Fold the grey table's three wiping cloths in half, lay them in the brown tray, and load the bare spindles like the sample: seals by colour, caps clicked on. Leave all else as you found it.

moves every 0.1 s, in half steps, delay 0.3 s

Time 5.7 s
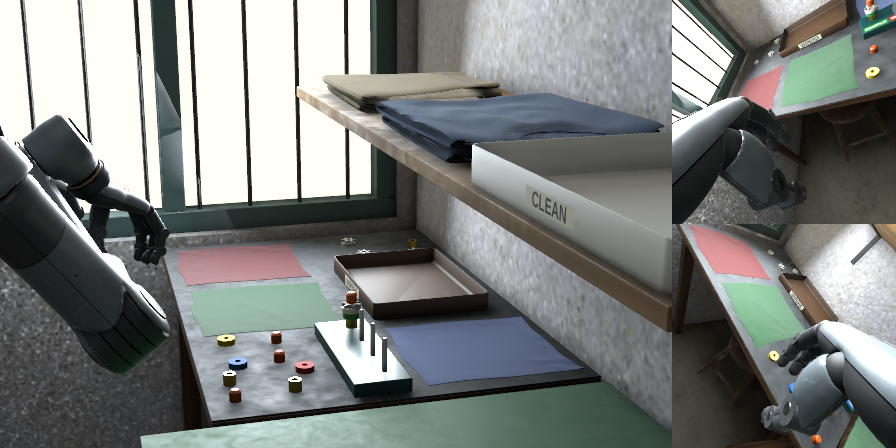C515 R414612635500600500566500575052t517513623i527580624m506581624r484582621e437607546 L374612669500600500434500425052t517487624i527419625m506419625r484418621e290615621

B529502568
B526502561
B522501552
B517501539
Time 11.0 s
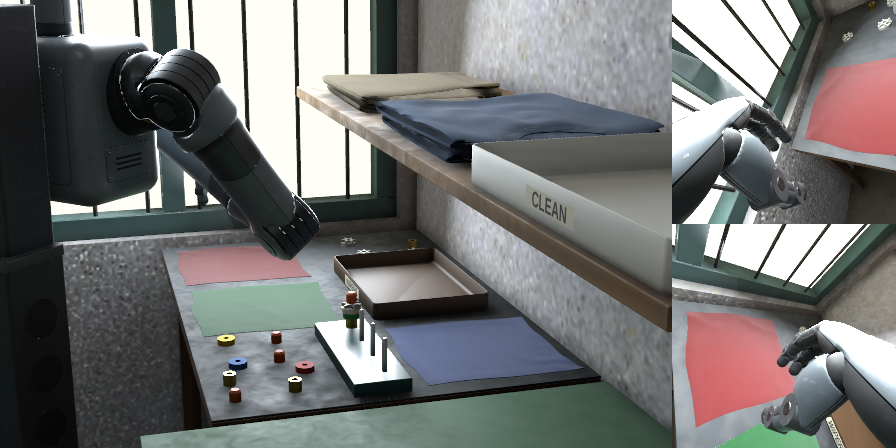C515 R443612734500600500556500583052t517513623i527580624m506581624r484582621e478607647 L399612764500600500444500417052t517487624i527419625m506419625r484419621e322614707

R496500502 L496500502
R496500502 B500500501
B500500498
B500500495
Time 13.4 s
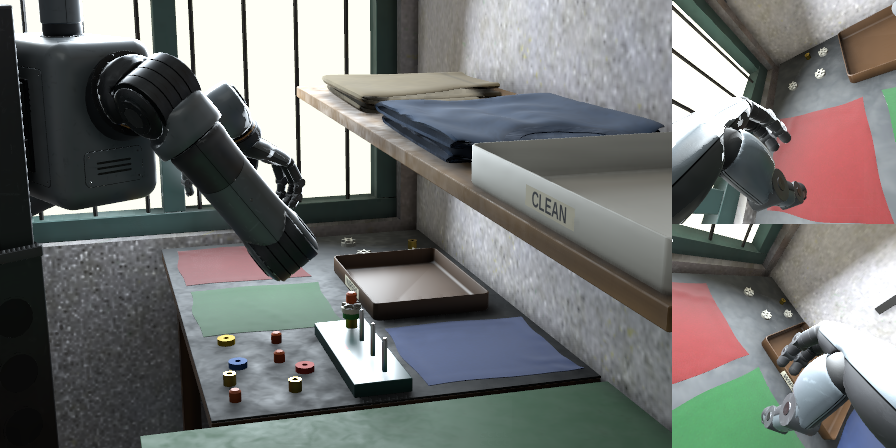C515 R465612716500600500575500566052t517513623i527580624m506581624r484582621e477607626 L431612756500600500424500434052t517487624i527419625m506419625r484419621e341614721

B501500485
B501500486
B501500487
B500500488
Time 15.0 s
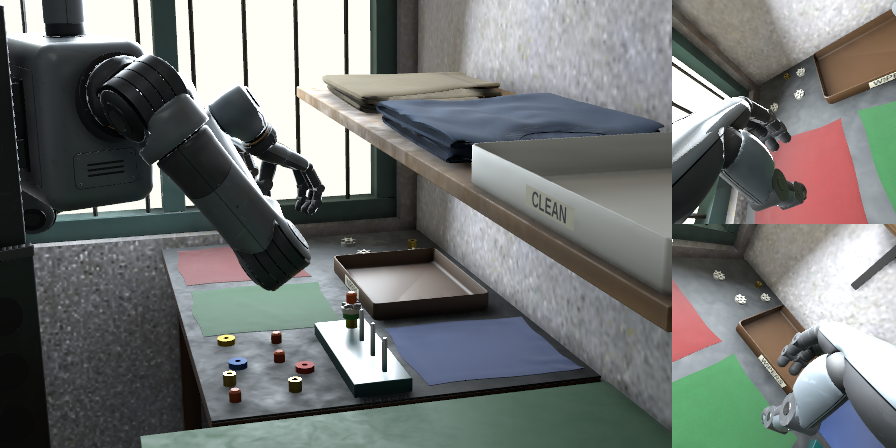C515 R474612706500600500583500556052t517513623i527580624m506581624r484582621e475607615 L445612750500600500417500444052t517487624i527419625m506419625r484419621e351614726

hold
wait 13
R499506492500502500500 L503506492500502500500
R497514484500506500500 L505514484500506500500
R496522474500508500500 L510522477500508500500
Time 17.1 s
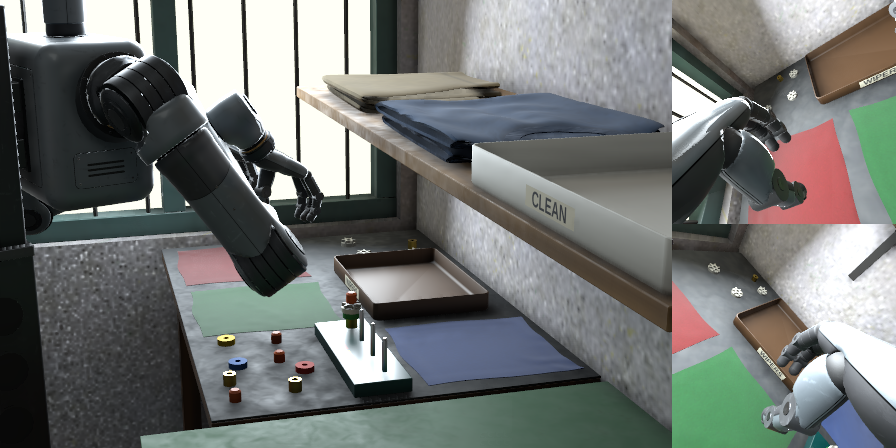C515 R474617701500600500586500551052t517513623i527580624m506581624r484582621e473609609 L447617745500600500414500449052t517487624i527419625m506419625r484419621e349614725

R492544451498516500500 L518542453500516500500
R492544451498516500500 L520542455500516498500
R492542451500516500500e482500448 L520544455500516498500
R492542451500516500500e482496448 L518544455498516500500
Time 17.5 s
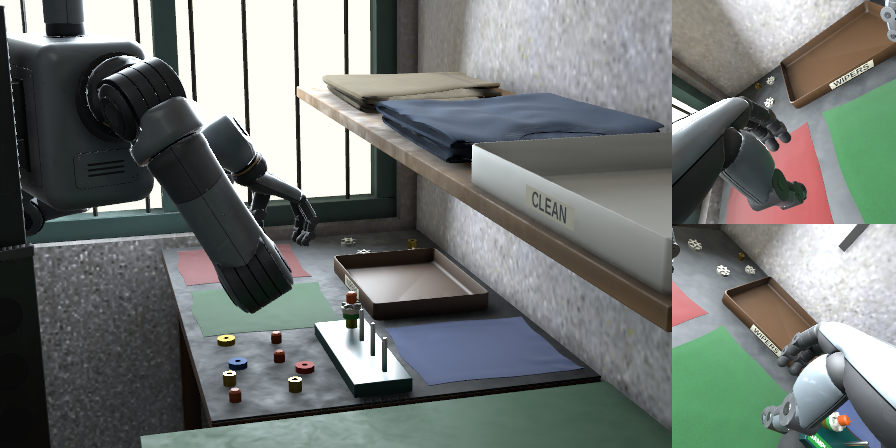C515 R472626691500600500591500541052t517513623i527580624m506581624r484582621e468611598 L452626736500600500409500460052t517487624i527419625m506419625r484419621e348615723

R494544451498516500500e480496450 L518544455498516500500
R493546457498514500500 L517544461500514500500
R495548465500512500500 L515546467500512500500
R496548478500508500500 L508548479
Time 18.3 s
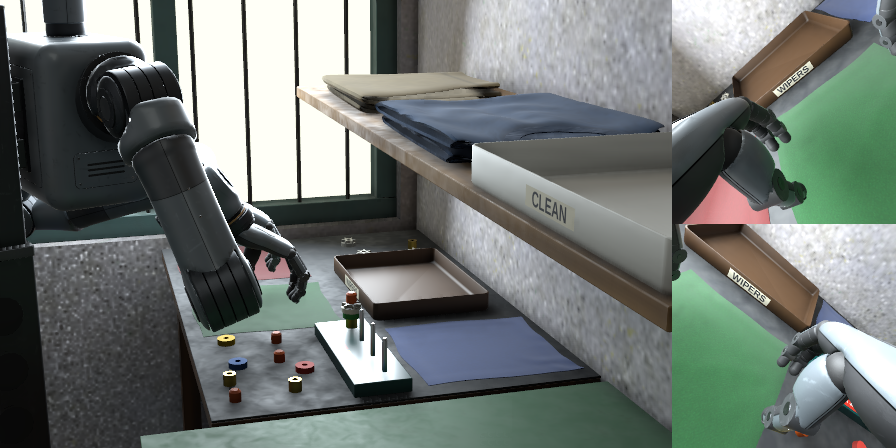C515 R469645675500600500597500523052t517513623i527580624m506581624r484582621e459610580 L458645721500600500403500476052t517487624i527419625m506419625r484419621e346615719

L500504500500502500500
L500500500
hold
hold
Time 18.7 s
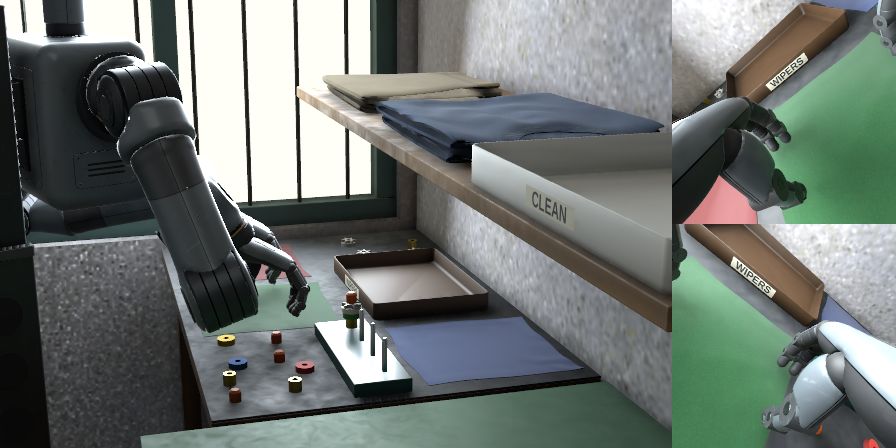C515 R469649675500600500597500523052t517513623i527580624m506581624r484582621e459610580 L458649721500600500403500477052t517487624i527419625m506419625r484419621e346615719

hold
R496506504 L498506502
R494512506 L496512502
R492514505 L494514504
R492512503 L494512504500498500500
R496506502e506500502 L496508502
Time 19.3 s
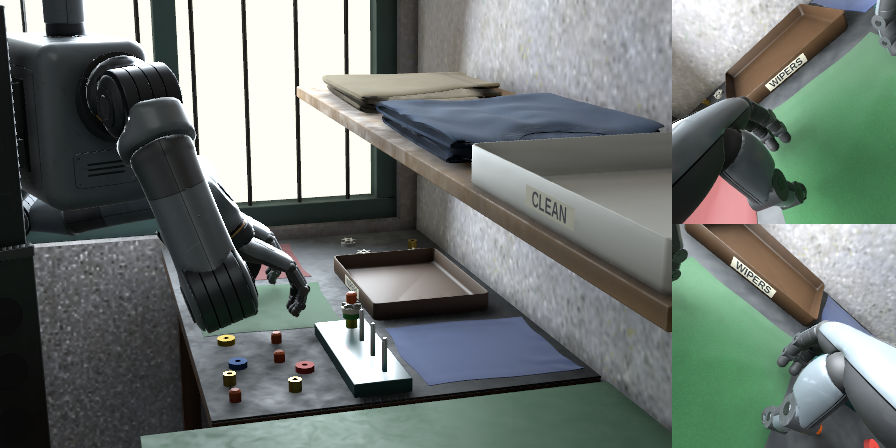C515 R469650675500600500597500523052t517513623i527580624m506581624r484582621e458610580 L458650721500600500403500477052t517487624i527419625m506419625r484419621e345615719

hold
hold
hold
R500502500
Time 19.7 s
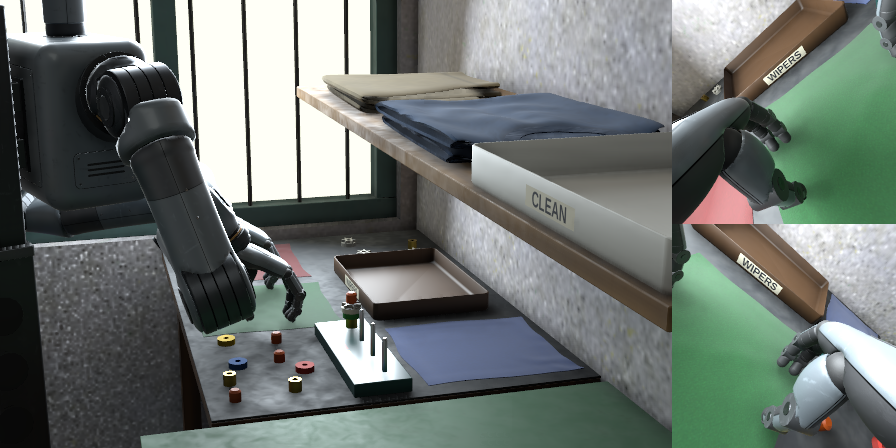C515 R467652676500600500597500523052t517513623i527580624m506581624r484582621e458611581 L457652722500600500403500476052t517487624i527419625m506419625r484419621e344615718

R500504500 L500502500
R500506500 L500504500
R500506500 L500506500
R498506500 L500506500
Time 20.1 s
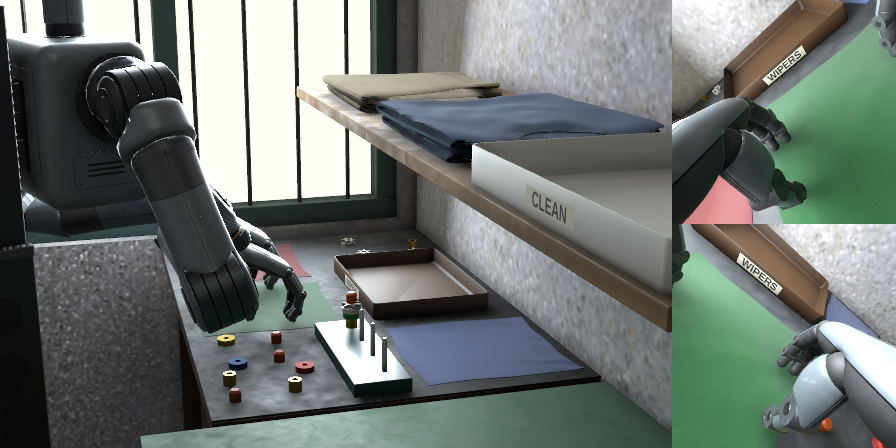C515 R468652676500600500597500523052t517513623i527580624m506581624r484582621e459611581 L457652722500600500403500476052t517487624i527419625m506419625r484419621e344615718

R498506500 L500506500
R500506500 L500506500
R500506500 L498508500
R500506500
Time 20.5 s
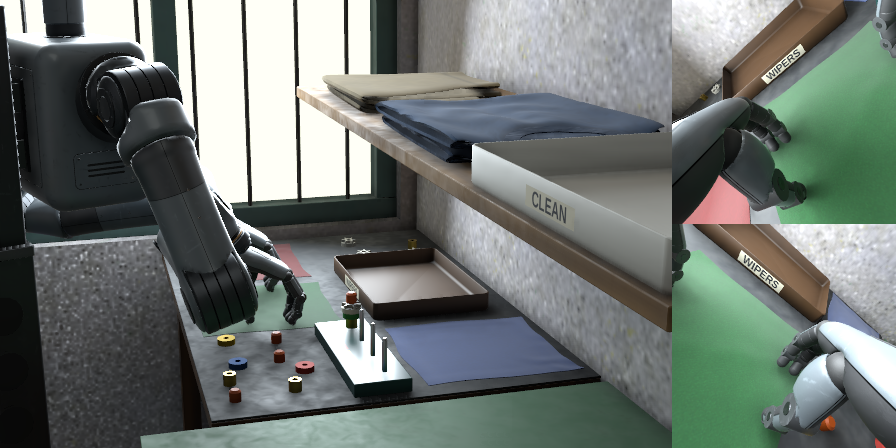C515 R467653676500600500597500523052t517513623i527580624m506581624r484582621e459611581 L457653722500600500403500476052t517487624i527419625m506419624r484419621e344615718

L498508500
hold
Lm500499501
hold
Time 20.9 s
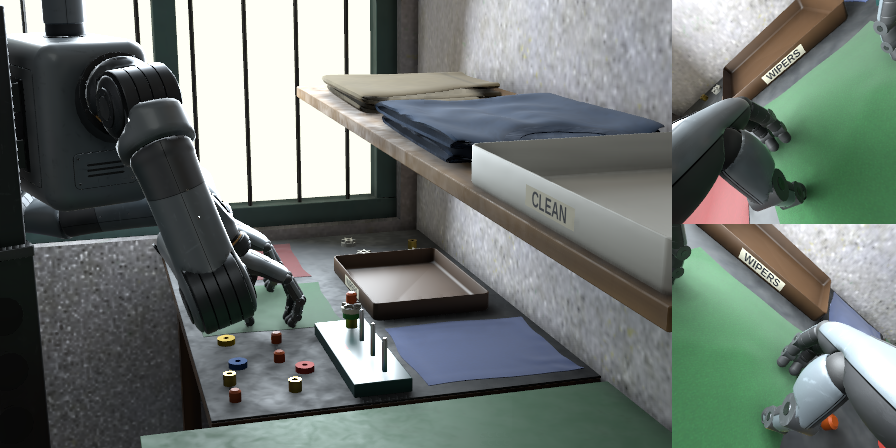C515 R467654676500600500597500523052t517513623i527580624m506580624r484582621e458611581 L457653722501600501403501476052t517487624i527419625m506419624r484419621e344615718

Rm500501501
R502504500
hold
R500506500
Rt499500501
Rm500502501
hold
Lm500498501
Li500499500
hold
Rt500499499
Rt500501499i500497500m500498500r500497500 Lt500497500i500502500m500502501r500503500
Rt500504499i500495500m500495500r500495500 Lt500495500i500505500m500505500r500505500
Rt500505500
Ri500496500m500495500r500495500 Lt500496500i500505500m500505500r500505500
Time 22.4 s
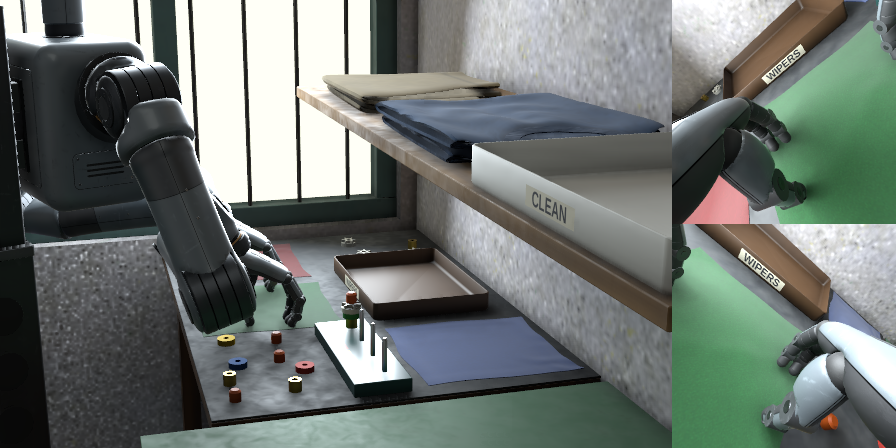C515 R467654676500600500597500523051t517513624i527580624m506581625r484581621e458611581 L457653722501600501403501476051t517487624i527419625m506419625r484419621e343615718

Rt500505500i500496500m500501500r500495500 Lt500496500i500505500m500501500r500505500
Ri500496500m500501500r500495500 Lt500496500i500505500r500505500
R500506500t500505500i500496500r500495500 Lt500496500i499506500r500505500
Rt500505500i500496500r500495500 Lt500496500r500505500
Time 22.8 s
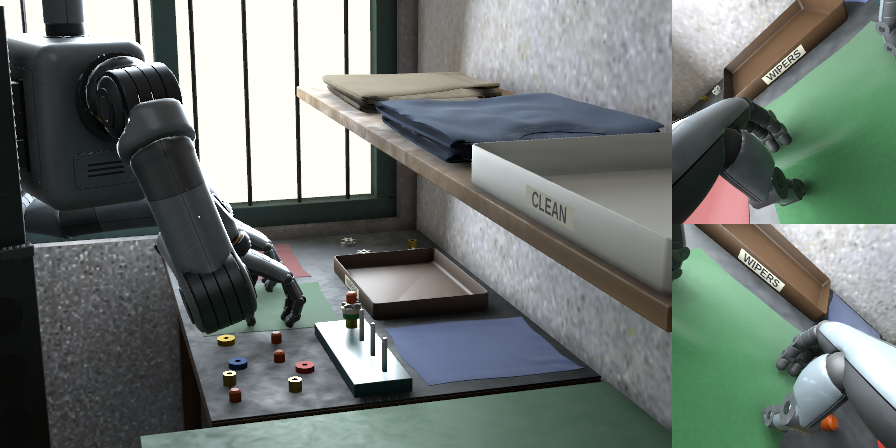C515 R468654676501600500597499523047t517514624i526574624m506580625r485575621e458611581 L457653722501600501403501476044t517483624i526424625m506421625r485425621e344615718

Rt500505500i500496500r500494500 Lt500495500i500502500r500505500
Rt500506500i500496500r500494500 Lr500505500
Rt500501500i500496500r500494500 Lt500495500r500505500
Ri500496500r500494500 L498510498t500495500i500502499r500505500
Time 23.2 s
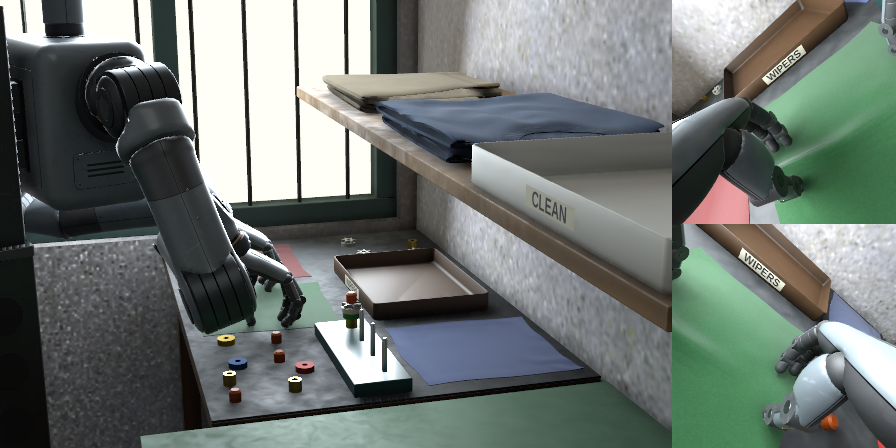C515 R467654676500600500597500523044t517515624i526570624m506580624r485569621e458611581 L457653722501600500403501476040t517479624i526424625m506421625r485431621e344615718

R502504500i500496500r501494500 Lt500495500r500505500
Ri500496500r501494500 Lt500494500r500505500
R502506500i500496500r501494500 L498508500t501490497i500505499m500503499r499491500
Ri500496500r501494500 Lt503472490i499515497m500509498r499490500
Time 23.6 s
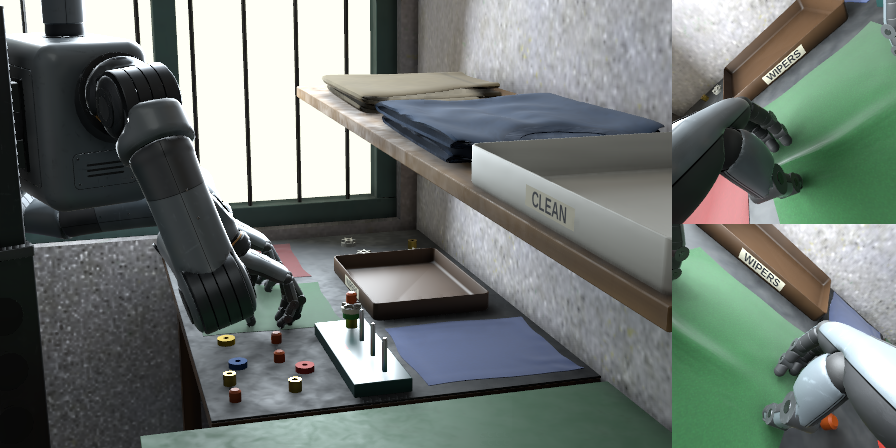C515 R467654676500600500597500523041t517515624i525565624m506581624r486561621e458611581 L457653722501600500403501476037t517476624i526425625m506420625r486437621e344615718

Ri500496500r501494500 Lt505457479i498525493m500516496r499492500
R500506500i500496500r501494500 Lt505463479i498523492m500516496
Ri500495500r501494499 Lt504477486i499517493m500514497r500503500
Ri500495500 Lt504480488i498519493m500508499r500504500
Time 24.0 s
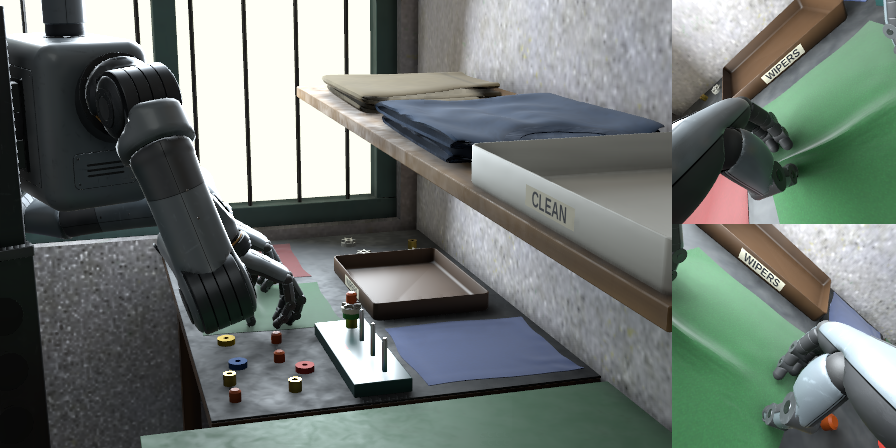C515 R468654676500600500597500523039t517515624i525561625m506580624r487555621e458611581 L457654722500600500403501476014t518459619i525435623m506423623r485431621e344615718

Ri499494500 L500504500t505480488i498521492r500505500
Rt501514498i499493497m500497499r499514500 L500506500t505479487i498522492m500506499r500504500
Rt503533491i499483492m500491498r499514500 L500508500t505478486i498523491m500507498r500504500
Rt505547481i498474486m500485496r499511500 Lt505477486r500503500
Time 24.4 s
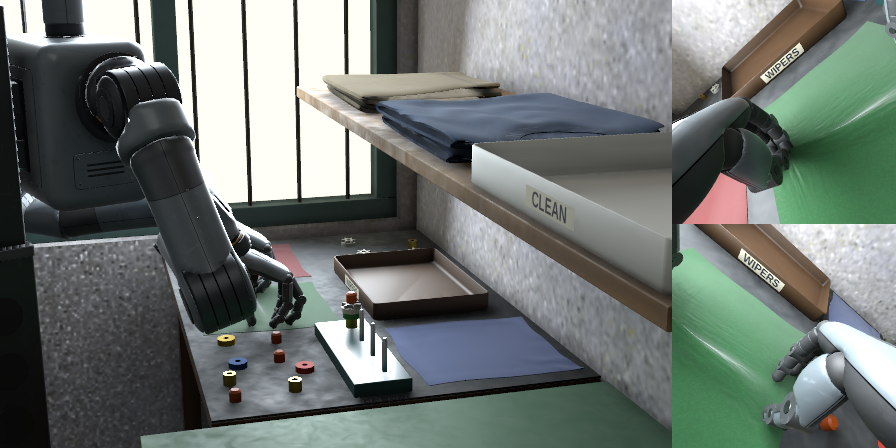C515 R468654676500600500597499523037t517515624i524558626m506580625r487548621e458611581 L457654722500600500403500476000t518447615i525438623m506437621r486434621e344615718

Rt505543479i498478488m500485497r500502500 Lt505477485i498524490m500508497r500503500
R502504500t505531484i498480490m500488498r500497500 L500508500t505476485
Rt506529485i498477489m500492499r500495500 Lt505476484i498525489m500509497r500502500
Ri498475488m500494499r501494500 L500506502
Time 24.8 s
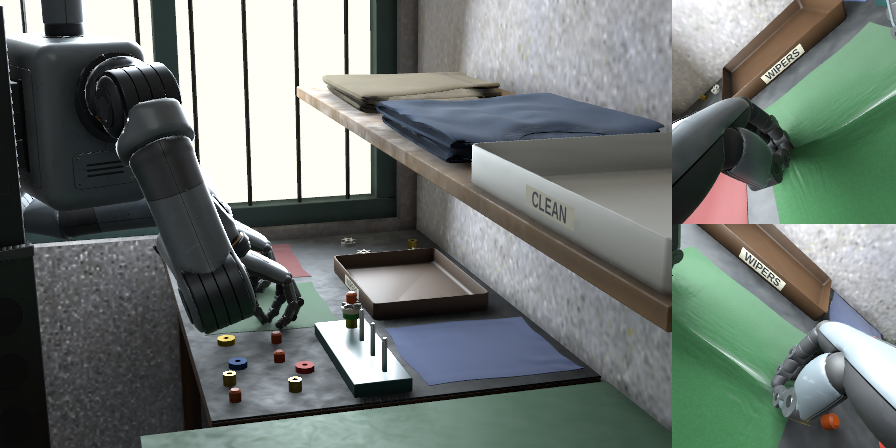C515 R467655676500600500597500523000t516542618i524548622m506567621r486561621e458611581 L457654722501600500403501476000t518446616i525438623m506437622r486438621e344615718

R502500500t504485509i500506504m500503504r500497500 L502500500500500500500
Rt504487509i500506503m500501504r500495500 Li498526489r500501500
Rt504490507m500500503r500495500 L500502500t505476483m500509496
Rt504495504m500499502 Lt505475483
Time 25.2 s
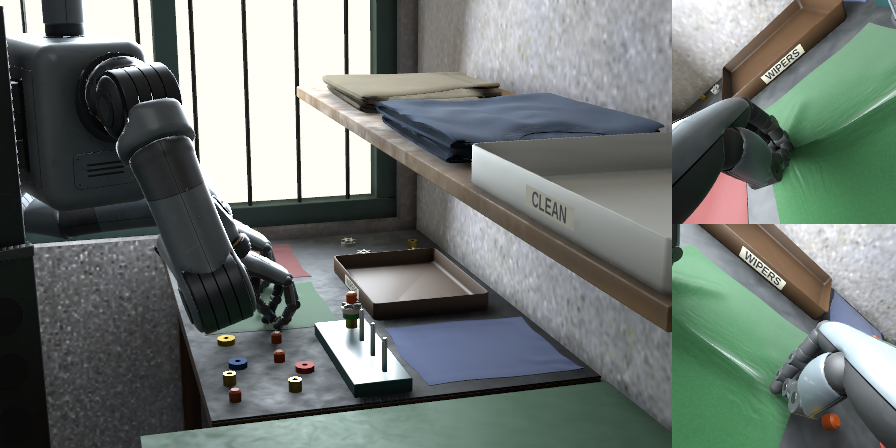C515 R467655676500600500597500523000t513549616i523542622m506561622r487555621e458611581 L457653722501600500403501476000t518446616i525437624m506437623r486439621e344615718

Rt504496504m500497501r500495500 Li498527488m500510496r500501500
R500504500t504496503m500497501
Rt504497503m500496501 Lr500501500
Rt504499502m500495500 Lt505474482
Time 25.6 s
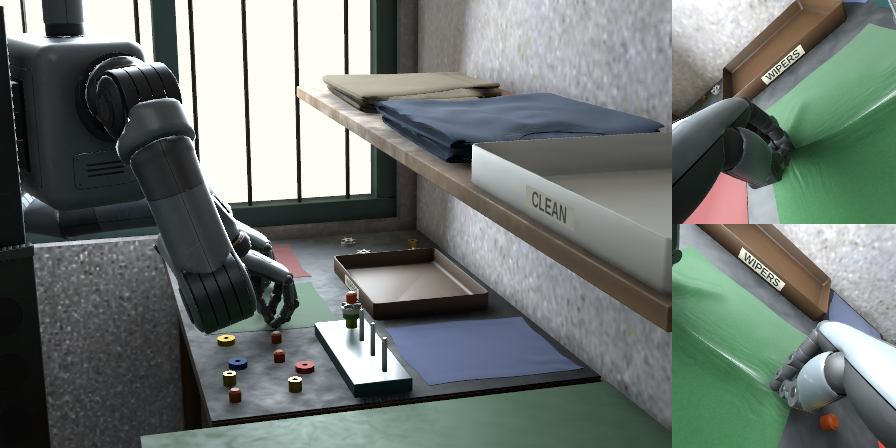C515 R468655676500600500597500523000t512548620i523546623m506559624r487551621e458611581 L457653722501600500403501476000t518446617i525438624m506437623r486440621e344615718

Rm500495500 Lr500501500
R498504500m500494499
R498498500m500493499 Lm500511496
R498490502m500492499
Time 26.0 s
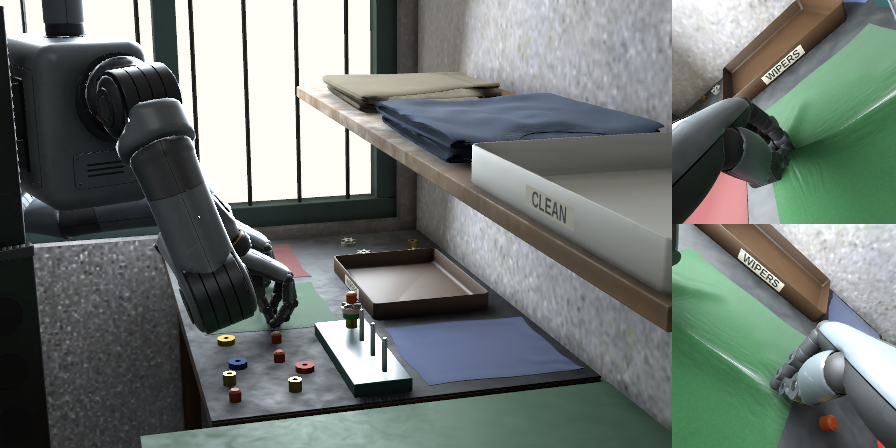C515 R468654676501600500597499523000t512548623i524548624m506558625r487548621e458611581 L457653722501600500403501476000t518446617i525437624m506437623r486441621e343615718

R498482502m500491498
R500480502m500490498 Li498528487
R500490502t506514495i499491496m500491495
Rt509531484i499482491m500486492
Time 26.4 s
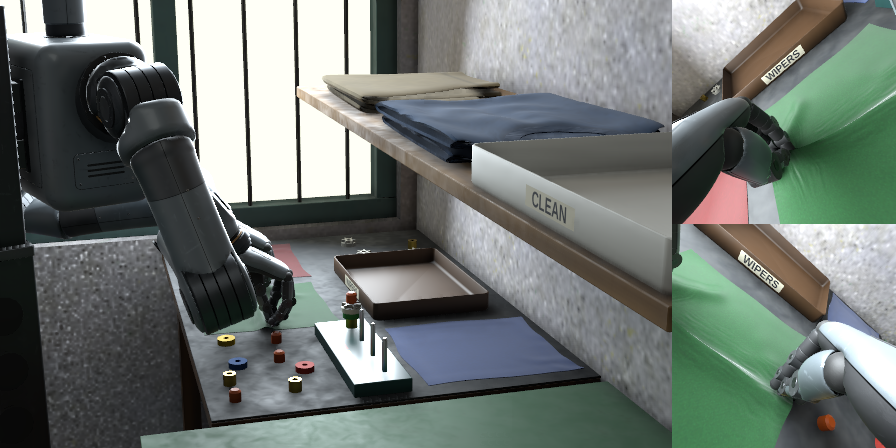C515 R467652676500600500597500524000t512547623i524548624m506557627r487548621e458611581 L457653722501600500403501476000t518446617i525437624m506438623r486442621e343615718

Rt505495501i500504501m500495497r500504500
hold
hold
Rt503492501i501508502m500498498r500504501
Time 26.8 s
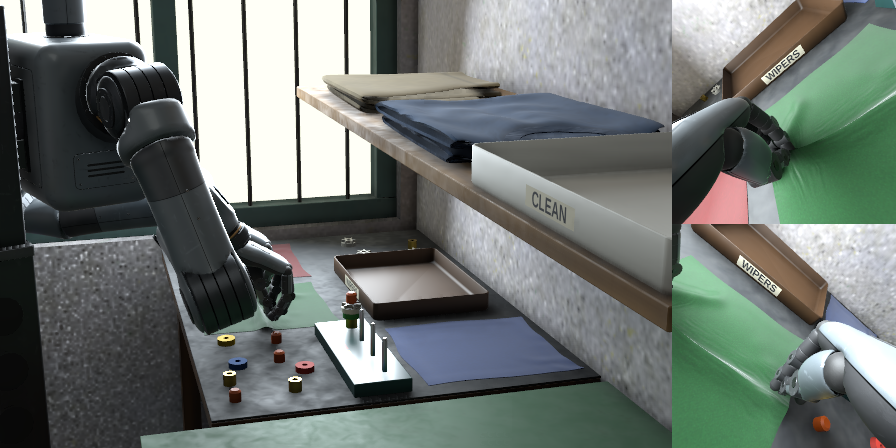C515 R467651676500600500597500523000t512550622i523546623m506557627r487548621e458611581 L457653722501600500403501476000t518446617i525438624m506438623r486442621e343615718

Rt502477503i502523505m500513501r499513503
R500498500t498459502i504541504m500533501r497532502
Rt502455500i504540501m500535499r496541499
Rt502469498i503527498
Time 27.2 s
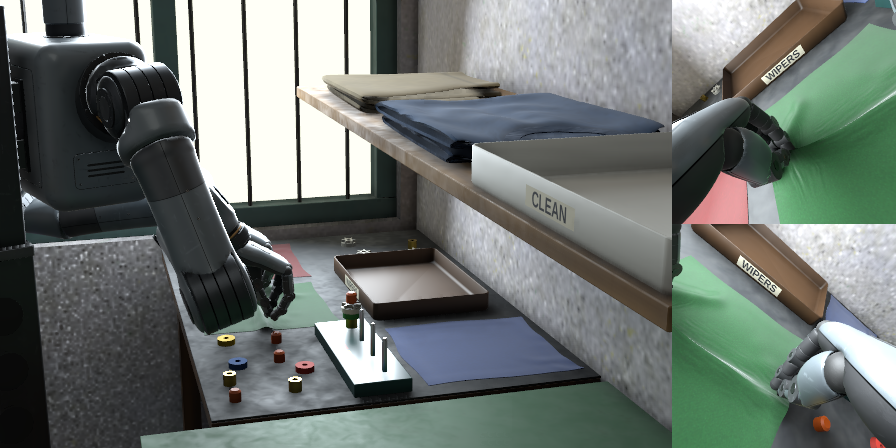C515 R467651676500600500597500523000t512546622i524547623m506556626r487553621e458611581 L457653722501600500403501476000t518446617i525438624m506438623r486442621e343615718

Ri501515497m500514497
Rt502495499
Rr500502500
Rt501500500r500501500
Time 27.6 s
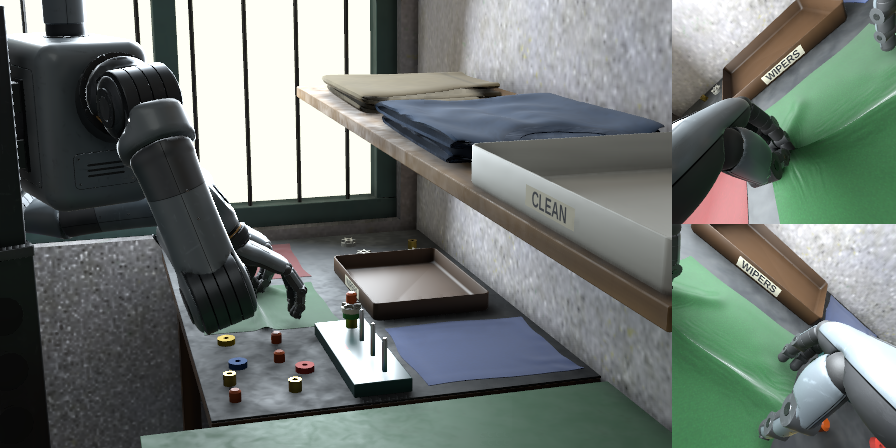C515 R467650676500600500597500523079t515498624i528594626m506593626r483595621e458611581 L457653722501600500403501476000t518446617i525438624m506438623r486442621e343615718

hold
hold
Ri500499500
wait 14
R500506502
R500512502
R500514500
R502512500
